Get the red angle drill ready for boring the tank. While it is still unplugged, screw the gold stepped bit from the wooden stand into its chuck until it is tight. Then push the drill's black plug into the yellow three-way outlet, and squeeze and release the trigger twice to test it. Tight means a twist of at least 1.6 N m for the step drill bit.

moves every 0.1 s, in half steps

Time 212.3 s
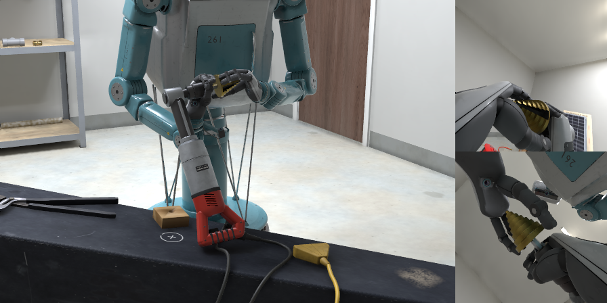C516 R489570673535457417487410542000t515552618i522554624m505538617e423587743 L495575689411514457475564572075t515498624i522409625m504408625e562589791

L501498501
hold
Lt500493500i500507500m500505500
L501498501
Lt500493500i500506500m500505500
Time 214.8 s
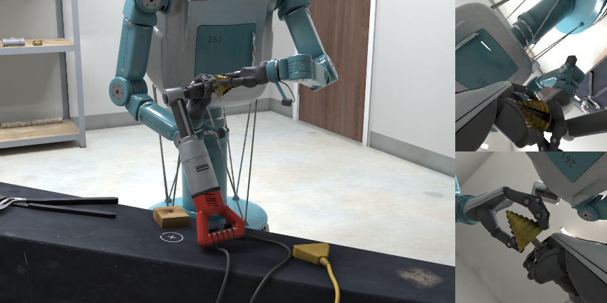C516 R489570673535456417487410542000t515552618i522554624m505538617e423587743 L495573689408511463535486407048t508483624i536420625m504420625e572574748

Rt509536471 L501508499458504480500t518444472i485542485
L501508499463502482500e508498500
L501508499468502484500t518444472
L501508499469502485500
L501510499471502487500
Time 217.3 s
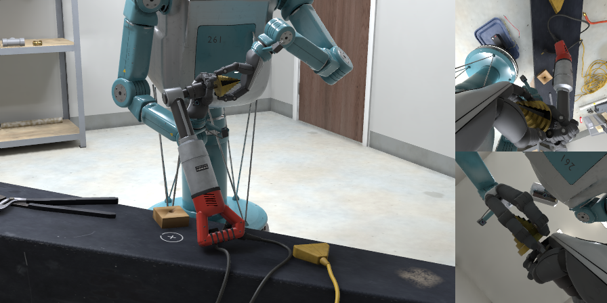C516 R489569673532452418485412545000t515553618i522553624m505538617e425588742 L494573690408516463495405470051t513486624i527419625m503421625e582568747

Lt510442472
Rt508534474i497469481
R496506499t503518489i498485493m500498499
Rt499499499i501501500m499500500 Lt512442472i493538489m500521494
Rt499498499i501502501m499502501
Rt498498498i501502500m499502501 L504502496
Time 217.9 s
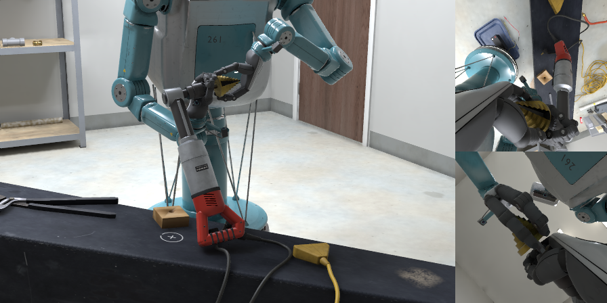C516 R489569673532453418485412544000t516549618i523557625m505539617e425588743 L494573690408516463495405471051t514486624i523418625m502421625e582568747

Rt498498498i500502500m499503501 Lt512442472i497540488m502520494
Rt498496500i500502500m498504501
Rt498483504i501509501m498516505
Rt497475507i499510501m498521507
Rt497472507i499507501m499520507
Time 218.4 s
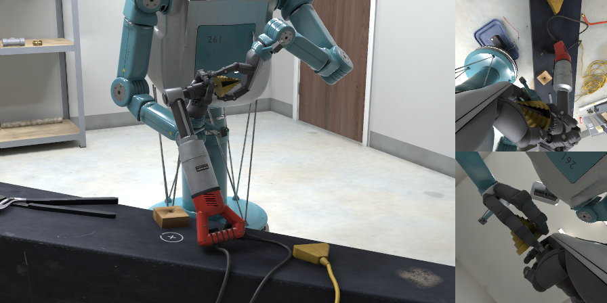C516 R489569673533454417486411543008t515536620i523565626m503553622e424588743 L495573690408516463495404471051t516486624i522418625m501422625e582568748

Rt499479504i498501500m500512504
Rt501496502m500507502
Rt501505500
Rt501508500m501502500 Lt511442472m502519495
hold
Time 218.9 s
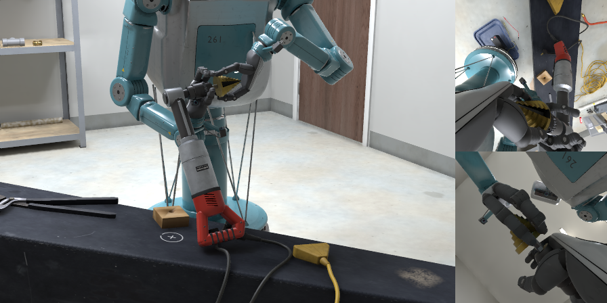C516 R489569673533455417487411543027t514524624i521566626m503566626e424588743 L495573690408516463495404471051t516486624i522418625m501422625e582569748

Rt501503500 L501502496507498504500
L500502494518496510500
R500502497501496507500 L502502493525494512500
R497504497500490514500 L502502493528492512500
R494504497493486515500 L500502494528494512500
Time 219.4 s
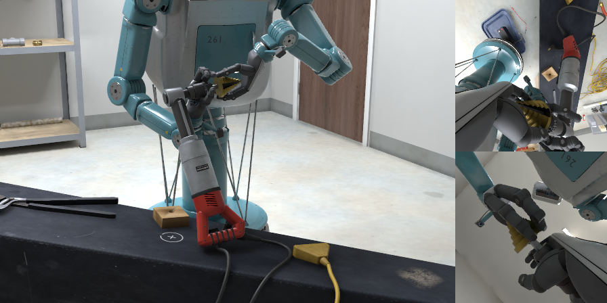C516 R489570673538458418490410542024t515527624i521566626m504566625e421587743 L495573690408516464501409458051t518486624i521418625m500423625e581569747

R497502497488484514500 L500504494529494513500
R497500497488484514500 L502504493529494513500
R497500497488484514500 L500504494529492513500
R499500496491488508500 L500504494522494509500
R500500497496494504500
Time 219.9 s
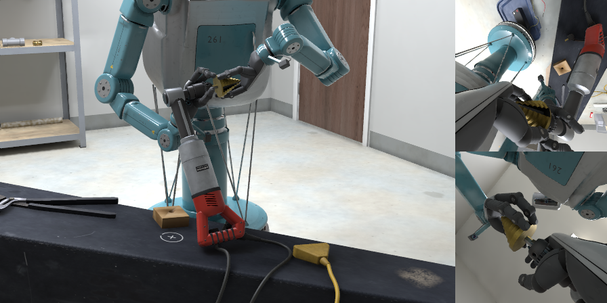C516 R488570673553455428494413549024t515527624i521566626m504566625e413585736 L495573690408515464512422439051t519486624i521417625m500423625e579569747

hold
Rt499501501 Lm502517495
hold
Rt500501500i500501500
Rt516505499i500510501m500507502
Rt540525490i502541496m500523504
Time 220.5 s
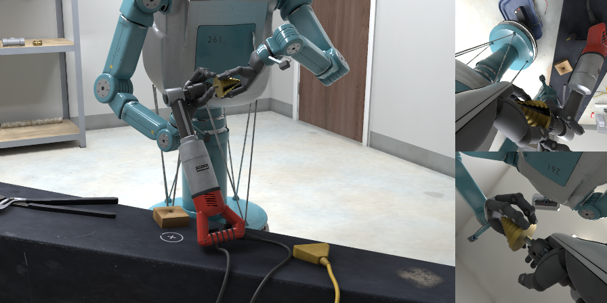C516 R488570673554455429494413550024t516528625i521567626m504566626e413585736 L495573690408515464512422438051t519486624i521417625m499423625e579569746

Rt549544475i504559485m500554498
Rt533557460i504557474m501567484
Rt500558455i503535477m501558474 Lt506442472m503516495
Rt489552461i502517486 Lt505443473i500543487
Rt486547468i501503497m500510491 Lt503446474i500545486m504519494
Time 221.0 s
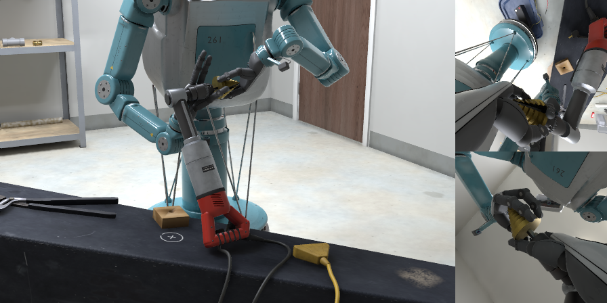C516 R488572671550455426499414552069t578560602i526640601m504649607e414586735 L494574690408515464512423437048t521480624i523414626m499419625e579570747

Rt485535479i499481513m500491507 Lt502448474i497545486m506522493
Rt478521496i496429515m500441522 L510494493499496501500t501461479i492540487
Rt464513506i495407480m501400495 L510494496t502465482i496541487m508527492
Rt455503507i496430449m501409452 Li499535489
Rt462499505i499473452m499453440 Li495524493m502524493
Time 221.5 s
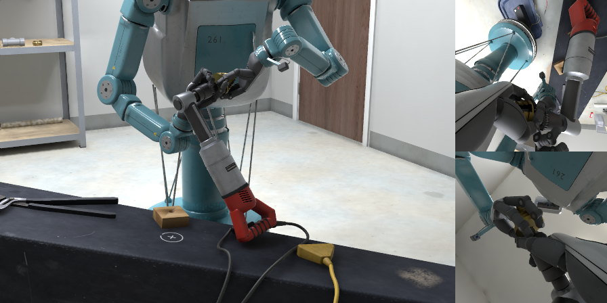C516 R489571674551453428496415552000t561565603i521546589m505549602e415586736 L494574689408515463513423438023t515464618i524431623m503420625e578570746

Rt472503500i500496475 Lt506468484i496525492m502521494
Rt484503497i500500478m501500481
R490496493t488502498i500501477m501501480
Rt491504495i500502476m501502478 Lt503463478i497530487m501525493
Rt493505494i500503474m501503477 Lt500471482m501526493
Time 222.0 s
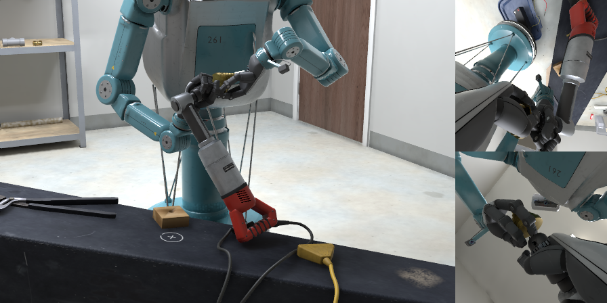C516 R490571674553455428493413549000t538558604i520542583m505540582e415586736 L494576688408516463512423438003t523453616i522443620m504426624e578570746

Rt494505495i500504473m501503475 Lt500471481i498523489
Rt494505496i501504472m501504474 Li499524489m500527491
Rt495506496i501504471m501505473
Rt495507497i501504471
Rt496508497i501504470m501505472 L500498503500500500500
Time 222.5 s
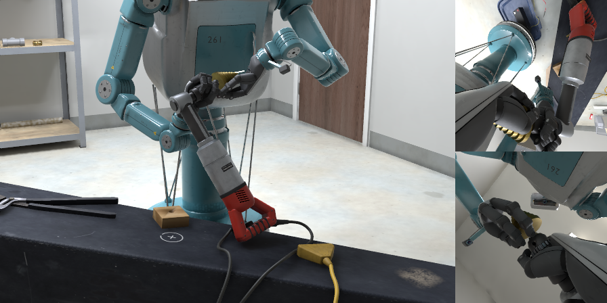C516 R489570674553455428491413548000t539559600i520541583m505539581e414585736 L495576688408516463512422438000t525449616i521444622m505430626e578570746

Rt496508498i501504469
Rt496509497m502505471 Li499523486
Rt496510497i502505468m502506471 Lt499470478i499528484m501520492
Rt496512496
R499498496497500506500t495513495m502506470 L499500501500500500500t499470478i499529484
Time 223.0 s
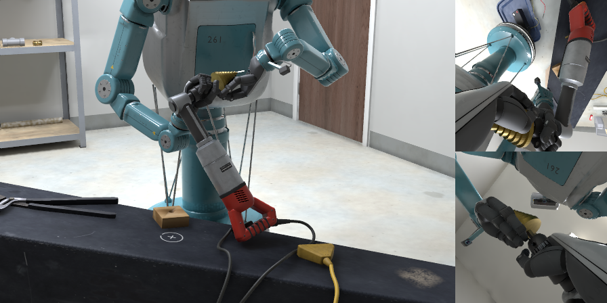C516 R489570674553455428492413549000t542558603i520540582m505538580e414585736 L495577687408516463511422439000t525448616i521444623m509444622e578570746

Rt495514495 Lt499469476i498529483
Rt494515494m502504471 Lt499469475m496514494
Rt494516493 Lt499470474
Rt493517491m502504472 L500500500500500500500m496512495
Rt493518490m502504471
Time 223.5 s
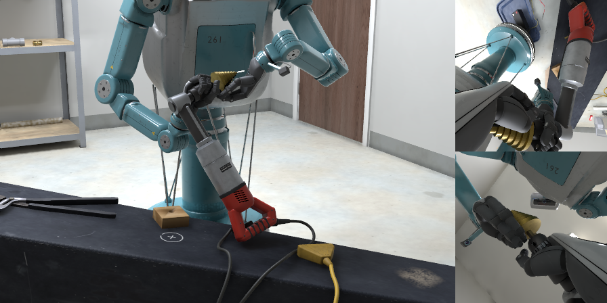C516 R489570673554455429491413549000t543558605i520540582m505538579e414585736 L495578687408516463510421439000t525448616i521444623m508450621e578570746

Rt493519489 Lt500471474i497529483
Ri501505468m502504472 Lt500472473m496509495
Rt492519489m503504471 Li497528483
Lt500477478i497524487m495506497
Rm502504472 Lt495502497i498501501m495490503
Rm502504471 Lt492537506i500470505m498468506
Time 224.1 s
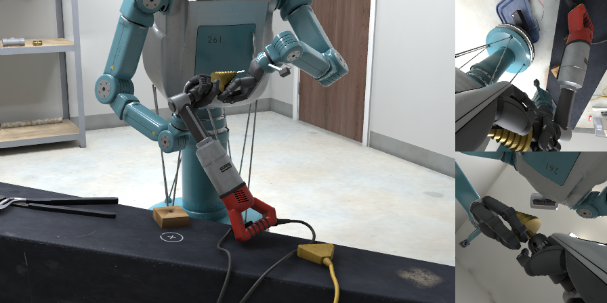C516 R489570673554455429491413549000t543559604i520540582m506538579e414585736 L495579686409517462510421440000t524449615i522444624m502447623e578570746

Lt493554506i501457502m500460503
Rm502504472 Lt496547505i500464499m501465500
Rt492518490m502504471 Lt497532499i499484497
Lt497522499i499497499m501494499
Rt494518489m502504472 Lt496519499i500501501m501500500
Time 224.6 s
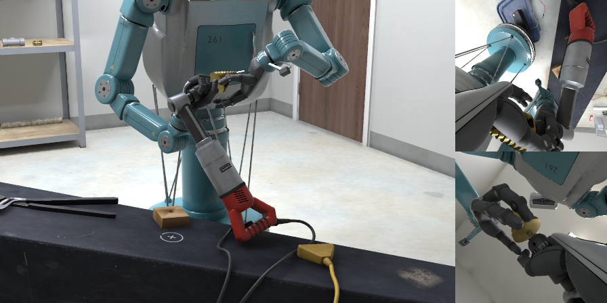C516 R488570673554454429490413549000t540560604i520540582m506538579e414585735 L495578687408517463510421439077t517496622i521402626m503405625e579570746

Rm502504471 Lt498506501
Lt500495501i500502500
Rm502504472 Lt501492502
Rm502504471 Li500501499
hold
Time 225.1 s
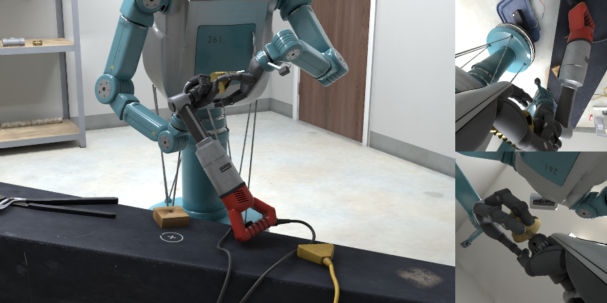C516 R489570674554454430491413549000t542560603i520540582m506538579e414585735 L495578687408516463510421439084t515504623i521405626m504406625e578570746

Rt492517490m501504472 Lt500498500
Ri500505468m501504471 Lt500499500
Lt500499500i500501499
Rm502504472
Rm502504471
hold
Rm502504472
Rt493516491i501505468m502504471
hold
Rm502504472
Rm502504471
hold
Rt493516492m502504472
Rm502504471
hold
Rt492516491m502504472
Rm502504471
hold
Rm502504472
Rm502504471
hold
Rm502504472
Rt493515491m502504471
hold
Rt493515492m502504472
Rm502504471
hold
Rm502504472
Rt493514493m502504471
Ri502505468
Rm502504472
Rm502504471
hold
Rm502504472
Rt493514493i501505468m502504471
hold
Rm502504472
Rm502504471
Ri500505468
Rm502504472
Rm502504471
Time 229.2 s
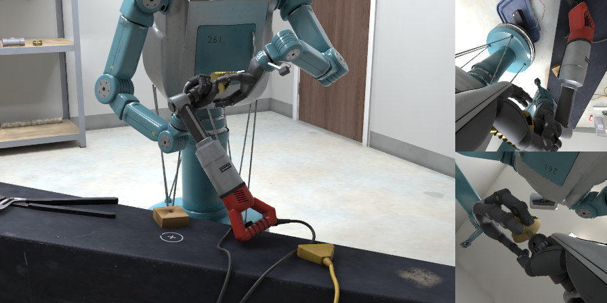C516 R489570674554454430490413549000t541559604i520540582m505537579e414585735 L495578687408517463510421439080t515501624i521406625m504406625e578570746

hold
Rm502504472
Rm502504471
hold
Rm502504472 L506492506503500503500
Rm502504471 L518476516506498506500
L534468523
Rm502504472 L544478519
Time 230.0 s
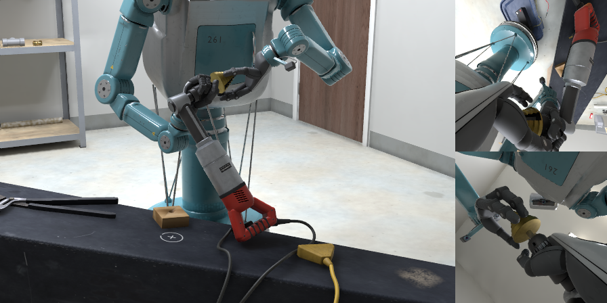C516 R489570674554454430490413549000t541559604i520540582m505537579e414585735 L500573690408515463513423437080t515501624i521406625m504406625e581569748

Rm502504471 L546488516
L549492513
Rm502504472 L546494513
Rm502504471 L539494512
L527496507
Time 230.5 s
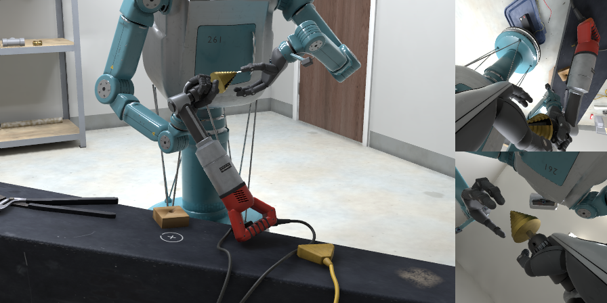C516 R489570674554454430490413549000t541559604i520540582m505537579e414585735 L511571694408515463513423437080t515501624i521406625m504406625e589568754

Rm502504472 L514498503
Rm502504471
Ri501505468
Rm502504472
Rm502504471 Lt500497500i500503500m500503500
L497498503506496503500t500492501i500505501
Rm502504472 L496496507515492504500t500498500i500502500m500502500
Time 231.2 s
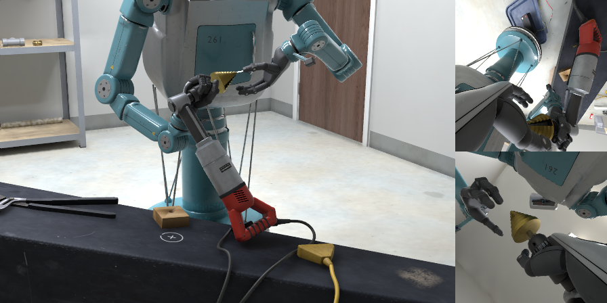C516 R489570674554454430490413549000t541559604i520540582m505537579e414585735 L512571694409515462514424436075t515498624i521409625m504408625e590568755

Rm502504471 L494496511524488505500
L493494513528486506500t500502500i500499500
Rm502504472 L490494513531484509500
Rm502504471 L490492513532482508500
L490492515532482508500
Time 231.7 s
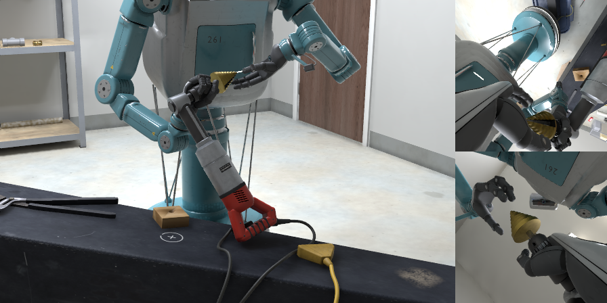C516 R489570674554454430490413549000t541559604i520540582m505537579e414585735 L510570697413520455527443422075t515498624i521408626m504408625e590569756

Rm502504472 L491492514532484508500
L491494514532484508500
L491494514531484506500
L491494514531484506500
L490494510530484508500e490512510
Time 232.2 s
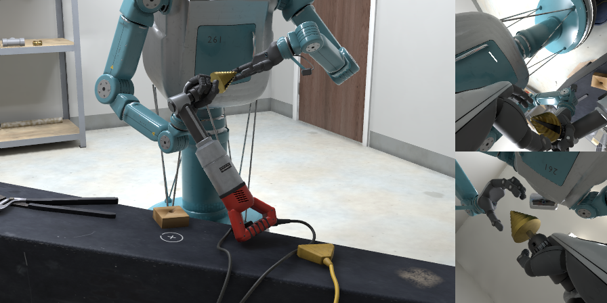C516 R489570674554454430490413549000t541559604i520540582m505537579e414585735 L507568701420530449544472415075t515498624i521408626m504408625e589570759

L484496504525486506500
L479502498518490505500
L472508488511494503500
L468512481
L466514477
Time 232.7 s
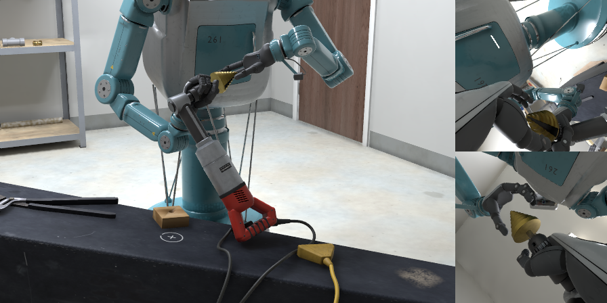C516 R489570674554454430490413549000t541559604i520540582m505537579e414585735 L501570698422534448550484415075t515498624i521408626m504408625e585573757

L466516477
L469514480
L476510484
L486506491
hold
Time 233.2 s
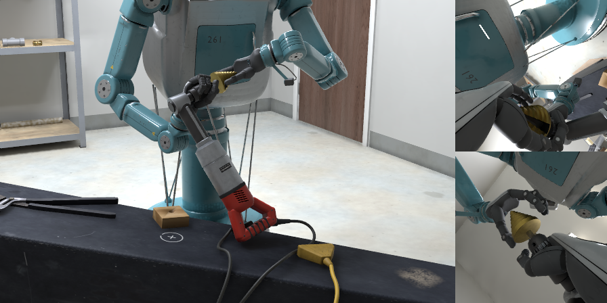C516 R489570674554454430490413549000t541559604i520540582m505537579e414585735 L495573694422534448550484415075t515498624i521408626m504408625e579573753

hold
hold
L503500497t500495500i500504500m500505500
L503500494
Ri500505468 Lt500495500i500504500m500505500
L501500499t500495500i500504500m500505500
